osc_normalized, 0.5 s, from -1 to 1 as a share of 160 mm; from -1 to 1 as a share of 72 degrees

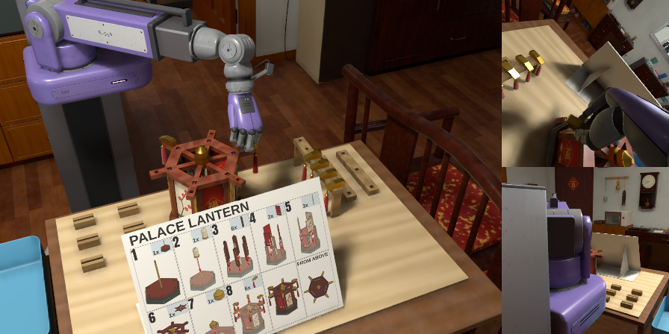R 557 341 1021, -18 -12 -98, 98 -1 -18, 10, tips 15 34 124, 22 59 122, 4 58 120, -9 31 78, -18 32 70. Base. Camera 1522 -26 1803, -72 28 -64, 37 93 -1

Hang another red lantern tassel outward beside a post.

[0.001, 0.002, 0.032, 0.000, 0.000, 0.000, 0.72, 0.004, -0.035, 0.007, 0.004, 0.054, 0.010, -0.001, 0.048, 0.014, 0.000, 0.000, 0.000, 0.000, 0.000, 0.000, 0.000, 0.000, 0.000]
